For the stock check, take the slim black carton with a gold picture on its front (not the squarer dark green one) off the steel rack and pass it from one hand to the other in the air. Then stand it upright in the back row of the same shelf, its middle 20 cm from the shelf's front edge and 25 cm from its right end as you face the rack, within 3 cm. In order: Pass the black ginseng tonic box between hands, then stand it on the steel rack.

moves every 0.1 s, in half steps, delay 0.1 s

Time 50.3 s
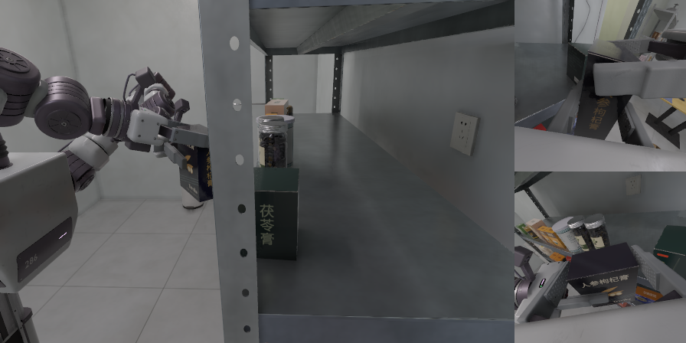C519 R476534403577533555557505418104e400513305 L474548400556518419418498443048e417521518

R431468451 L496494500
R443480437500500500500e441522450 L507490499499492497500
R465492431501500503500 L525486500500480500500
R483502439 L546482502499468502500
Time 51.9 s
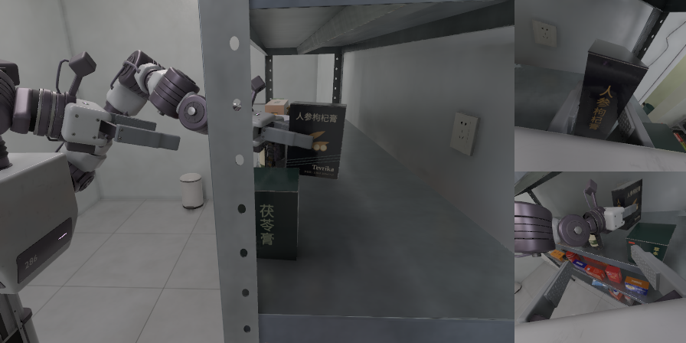C519 R463530384577533555557505418103e384521290 L533536392594517472472497404048e430508463

L572548514503504495500e558572502
L539568516502504496500
L508574507502504496500
L489562492502504496500e529546509
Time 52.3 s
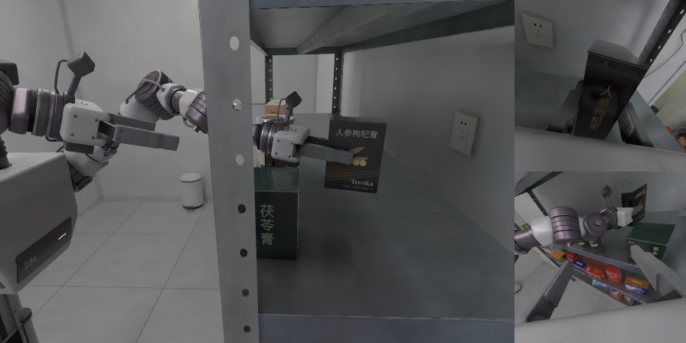C519 R463530384577533555557505418103e384521290 L549545392594515471471499404048e440520461

L486540488
L489526492
L495520497
L498514504
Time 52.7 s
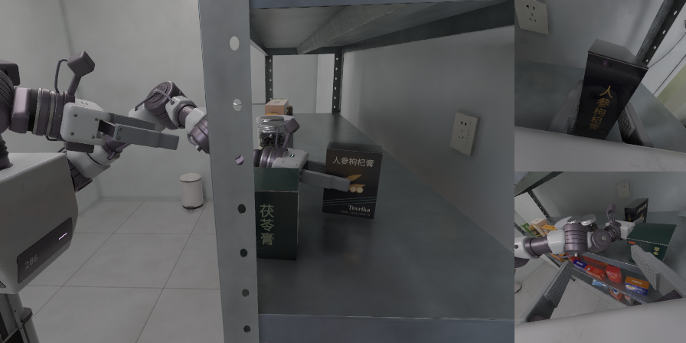C519 R463529384577532555557505418103e383522290 L547555390594515469469500405048e443526462

L497510505
L497504505499500497500
L496502503
hold
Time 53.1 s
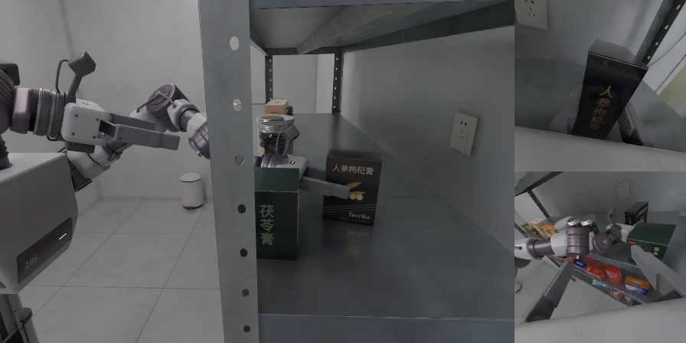C519 R463530384577533555557505418103e384521290 L548558390594514469469500405048e444528463

L496500503
hold
L496500503
hold
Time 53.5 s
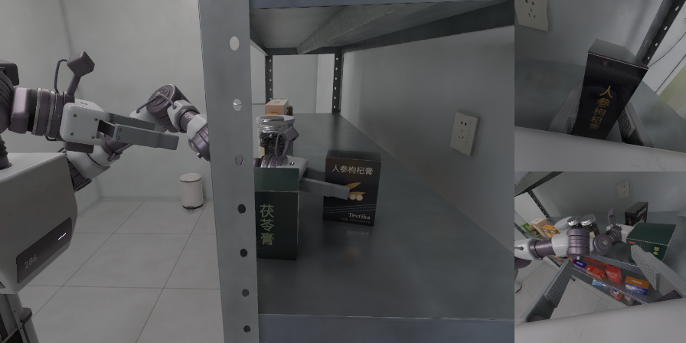C519 R463530384577532555557505418103e384522290 L548559390594513469469500405048e444528463

hold
R497498505
R496498507
R496498507
R497498505
hold
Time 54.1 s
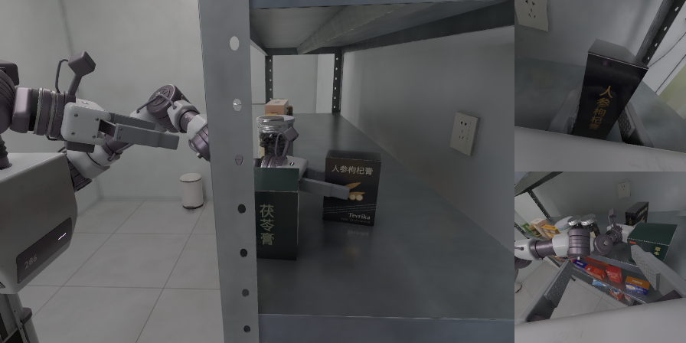C519 R463530384577532555557505418103e384521291 L548559390594513469469500405048e444528463

hold
L496496503500500500500
hold
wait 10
L496498503500500500526
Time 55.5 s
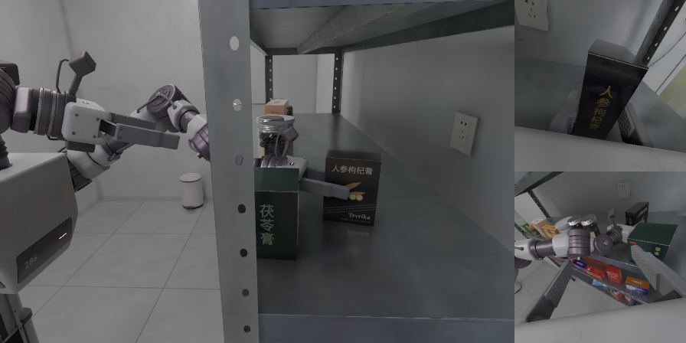C519 R463529384577532555557505418103e384521291 L548559390594513469469500405048e444528463

hold
hold
hold
hold
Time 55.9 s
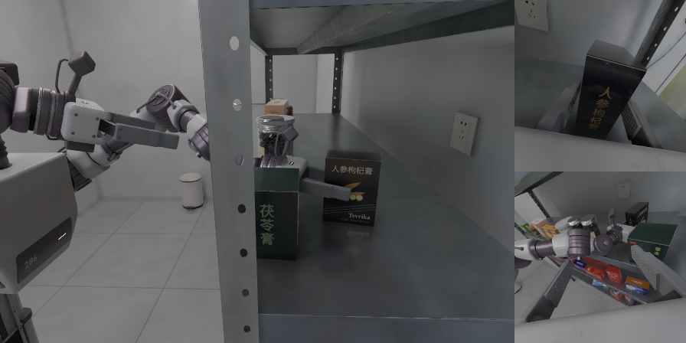C519 R463529384577532555557505418103e384521291 L547558390594513469469500405067e444528463

hold
L497496505
L496480507500502500500
L500460509499504502500
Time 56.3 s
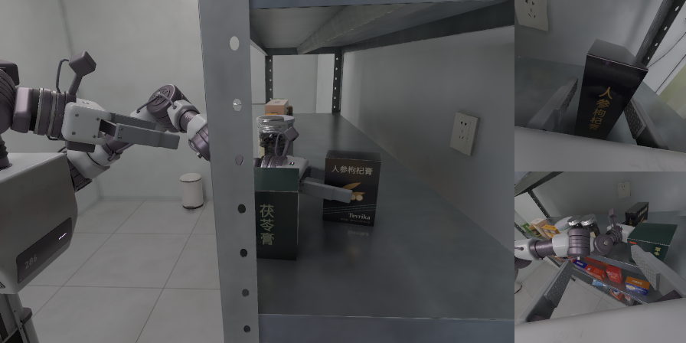C519 R463529384577532555557505418103e384521291 L548558390594513469469500405074e444528463

L499444511497504501500
L495438509498504499500
L491434504
L485434499
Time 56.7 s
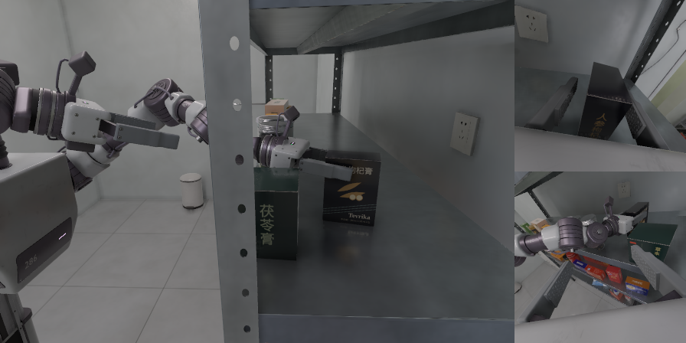C519 R463529385577532555557505418103e384521291 L548547391593513466466499406074e442524465

L471436495500498500500
L452440497500496500500e471460491
L429454505e464454508
L409470517500498500500
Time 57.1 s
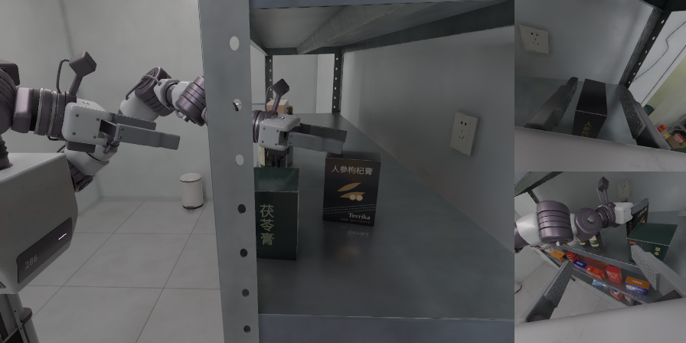C519 R463530384577532555557505418103e384521291 L541535390594513468467499405074e437517464

L401486531
L398496538501498503500
L400500537e459464537
L405500533502498501500e458464527
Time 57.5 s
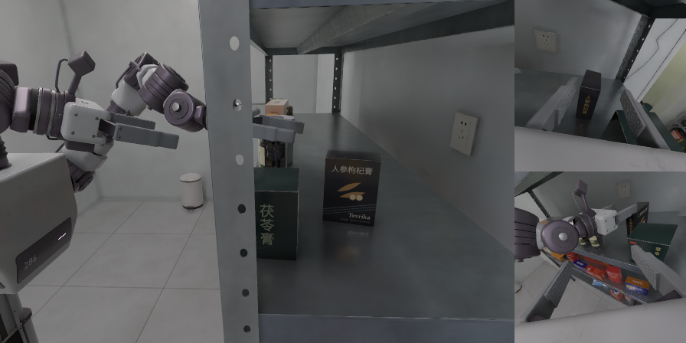C519 R463529385577532556557505418103e384521291 L520532395594514468468499405074e429508473

L420502525e464472519
L441502520
L468502512
hold
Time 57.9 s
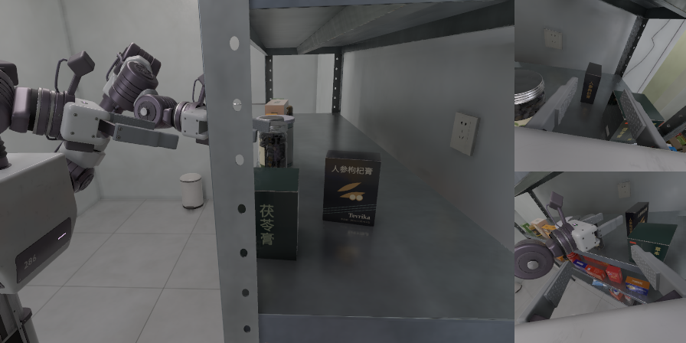C519 R463529384577532555557505418103e384521291 L506532400594513469469500405074e421502478

hold
L498500504
hold
hold
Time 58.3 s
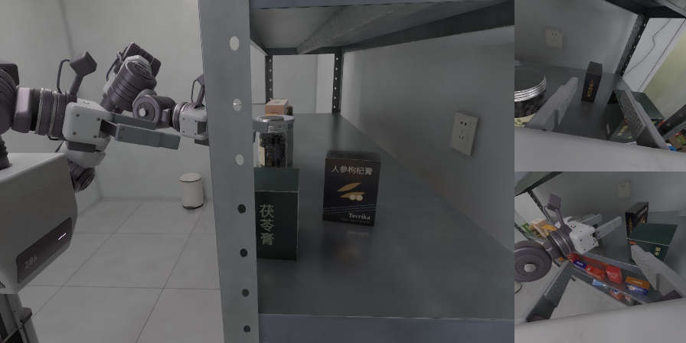C519 R463530385577533555557505418103e384521291 L506533400594514469469500405074e420501478

hold
hold
hold
hold
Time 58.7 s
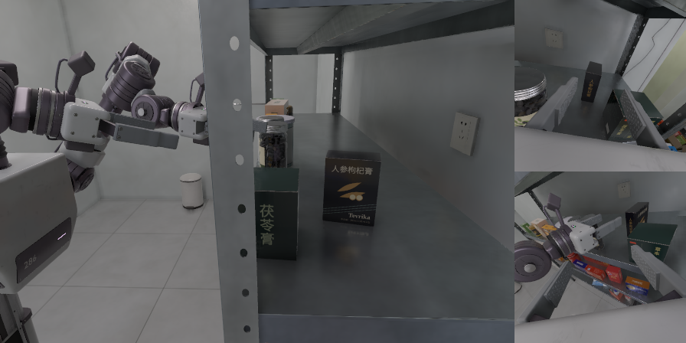C519 R463529384577532555557505418103e384521291 L505533400594514469469500405074e420501478

hold
hold
hold
hold
